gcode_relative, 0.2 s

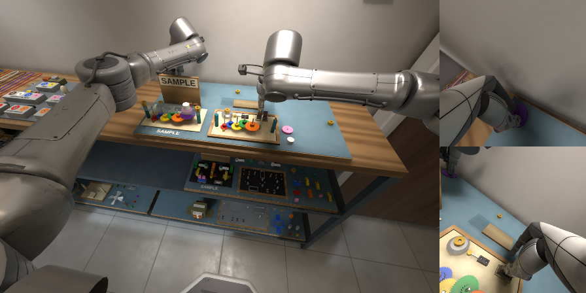R 677 -42 935, -2 0 -100, 100 -1 -2, 9, tips 16 33 135, 17 69 136, 7 48 80, -11 43 71. L 870 331 902, -1 0 -100, -50 -86 1, 4, tips 16 -36 135, 17 -65 136, 7 -47 80, -11 -44 71. Base. Camera 132 13 1296, 67 11 -73, 16 -99 0

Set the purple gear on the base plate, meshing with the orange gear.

T1 G91 G1 X0.1 Y-0.3 Z11.9 A0.0 B0.0 C0.0 S12.0
T2 G91 G1 X1.1 Y0.6 Z-1.3 A0.0 B0.0 C0.0 S0.0
T2 M100 (thumb) 0.8 -3.9 0.0
T2 M100 (index) 1.1 5.0 0.1
